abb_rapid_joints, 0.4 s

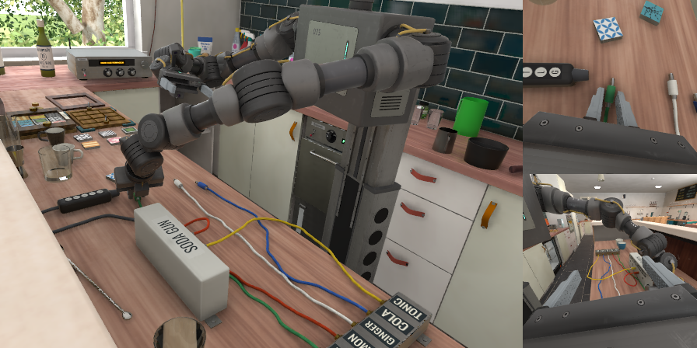R joints 44 46 -37 107 -51 38 -137, 472 -126 276, -12 99 -7, 97 13 20, 110. L joints 82 -2 -127 47 -19 34 -106, 644 -58 23, -1 -61 -80, -100 0 1, 22. Torso joints 848. Camera 775 854 526, -44 -79 -43, -89 45 9
T_ROB_R: MoveAbsJ [43.7,45.9,-37.3,106.8,-50.9,37.9,-137.4], vmax, fine, tool0;
T_ROB_R: g_MoveTo 110.0;
T_ROB_L: MoveAbsJ [81.8,-1.9,-126.8,46.8,-19.1,34.0,-106.5], vmax, fine, tool0;
T_ROB_L: g_MoveTo 22.1;
Set_torso [847.9];

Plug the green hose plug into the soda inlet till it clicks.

T_ROB_L: MoveAbsJ [81.0,-2.4,-127.0,45.5,-18.8,34.4,-106.7], vmax, fine, tool0;
